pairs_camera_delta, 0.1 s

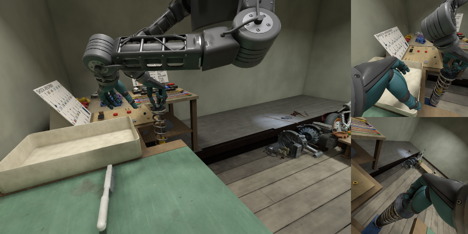R -87 -64 806, 7 93 36, 84 -24 48, 11, tips 15 33 124, 24 55 125, 7 63 126, -10 40 61. L -183 -48 599, 36 66 66, 79 16 -59, 91, tips 15 6 124, 21 -99 125, 4 -100 125, -13 -99 121. Base. Camera 1182, -7 -94 -35

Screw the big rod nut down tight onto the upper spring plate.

R: position x=+2 y=+2 z=-3 rotation rx=+1.1 ry=+24.9 rz=+9.2 grip=-11 thumb thumb_x=+3 thumb_y=+20 thumb_z=-7 index index_x=-2 index_y=-9 index_z=-3 middle middle_x=-1 middle_y=-13 middle_z=-5 ring ring_x=+0 ring_y=+1 ring_z=-3 | L: position x=+1 y=+0 z=-1 rotation rx=+0.0 ry=+0.0 rz=+0.0 thumb thumb_x=+0 thumb_y=+0 thumb_z=+0 index index_x=+0 index_y=+0 index_z=+0 middle middle_x=+0 middle_y=+0 middle_z=+0 ring ring_x=+0 ring_y=+0 ring_z=+0 | base forward=+0 left=+0 turn_left=+0.0
